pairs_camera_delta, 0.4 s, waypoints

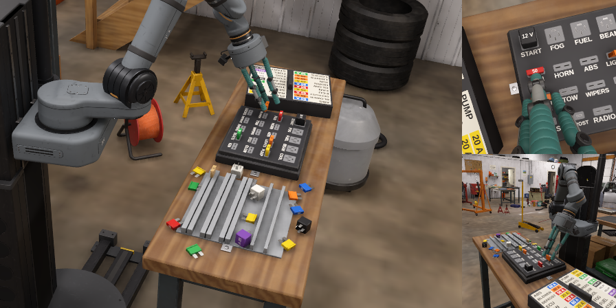R 111 -156 1773, 39 83 41, 24 34 -91, 34. Base. Camera 927, 11 -83 -55

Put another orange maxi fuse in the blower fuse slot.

position x=-2 y=+3 z=+3 rotation rx=-0.3 ry=+1.2 rz=-1.3 grip=-9 | base forward=+0 left=+0 turn_left=+0.0
